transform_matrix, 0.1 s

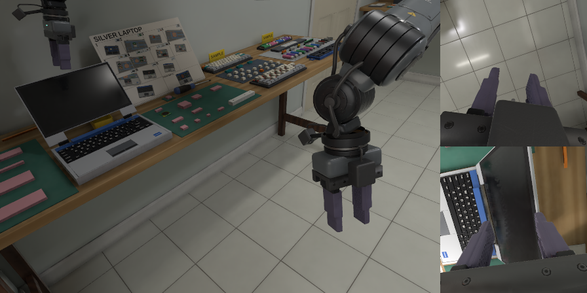R 551 -539 232, 24 -6 -97, -26 -97 0, 59. L 646 333 68, 21 22 -95, 72 -69 0, 41. Base. Camera 1020 337 446, -69 -47 -55, -51 86 -8
right matrix: 0.937 -0.258 0.236 0.551 -0.250 -0.966 -0.064 -0.539 0.244 0.001 -0.970 0.232; gripper: 0.059
left matrix: 0.657 0.723 0.212 0.646 0.688 -0.691 0.224 0.333 0.308 -0.001 -0.951 0.068; gripper: 0.041
base: 0.000 0.000 0.000

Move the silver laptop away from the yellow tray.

right matrix: 0.933 -0.260 0.249 0.548 -0.252 -0.966 -0.064 -0.559 0.257 -0.002 -0.966 0.233
left matrix: 0.657 0.723 0.212 0.646 0.687 -0.691 0.224 0.334 0.309 -0.001 -0.951 0.069
